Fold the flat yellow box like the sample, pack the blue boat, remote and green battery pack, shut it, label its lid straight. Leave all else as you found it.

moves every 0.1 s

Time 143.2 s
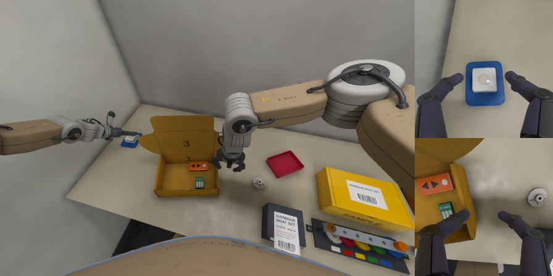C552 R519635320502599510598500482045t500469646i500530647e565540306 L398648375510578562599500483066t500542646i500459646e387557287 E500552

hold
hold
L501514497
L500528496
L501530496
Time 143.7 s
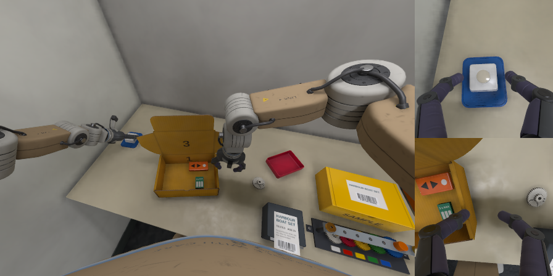C552 R519635320502599511598500482045t500469646i500530647e565540306 L398656375510578562599500483066t500542646i500459646e391562288 E500552

L501518498
L501508498
hold
hold
Lt500495500i500505500
hold
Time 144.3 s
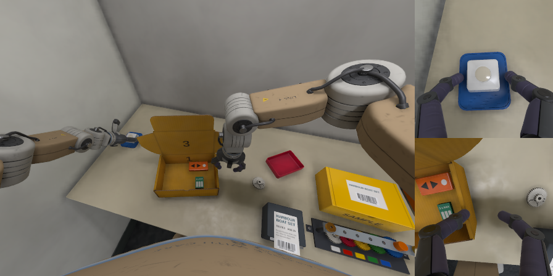C552 R519635320502599511598500482045t500469646i500530647e565540306 L398659375510578562599500483065t500541646i500460646e394567288 E500552

Lt500495500
Lt500500501i500505500
hold
Li500505500
Lt500500499
Li500505500
hold
Lt500496500i500505500
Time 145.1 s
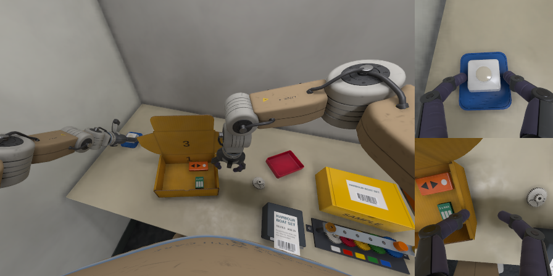C552 R519635320502599510598500482045t500469646i500530647e565540306 L397659375510578562599501484058t500539646i500465646e394567288 E500552

Lt500489499i500514498
Lt500482497i500523494
Lt500482497i500523494
Lt500482496
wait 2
L501498498500499500500
hold
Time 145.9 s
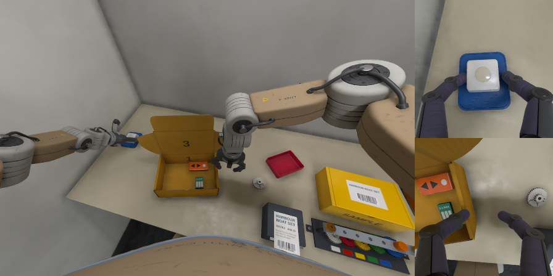C552 R519635320502599510598500482045t500469646i500530647e565540306 L398659375510578562599500484053t500538646i500468646e394567288 E500552

hold
L501492498t500487498i500517496
L501485498t500495499i500506499
L501479499t500501500i500499500
L501478499t500503500i500497500e492482502
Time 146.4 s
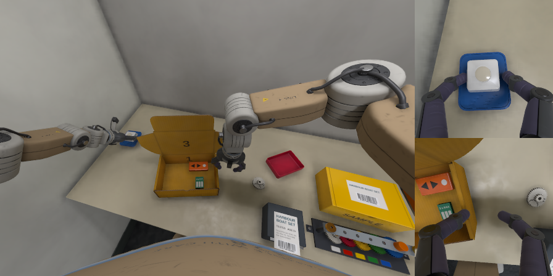C552 R519635319502599510598500482045t500469646i500530647e565540306 L398655375510578562599500484055t500538646i500467646e391563287 E500552

L501478498t500505500i500495500
L501479498t500503500i500492500
L501486499
hold
Li500498501
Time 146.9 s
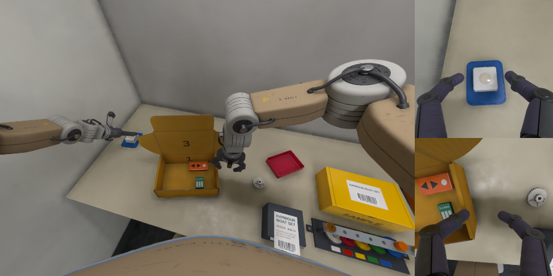C552 R520635320502599510598500482045t500469646i500530647e565540306 L398648375510578562599500484066t500542646i500460646e387556288 E500552

L501498498
hold
hold
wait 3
L500498499
hold
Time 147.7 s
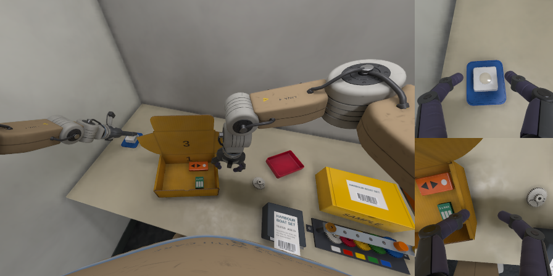C552 R519635320502599510598500482045t500469646i500530647e565540306 L397648375510578562599500484067t500542646i500458647e387556287 E500552

hold
L501497498
hold
L501506498
L503521498500499500500
L503528498500498500500
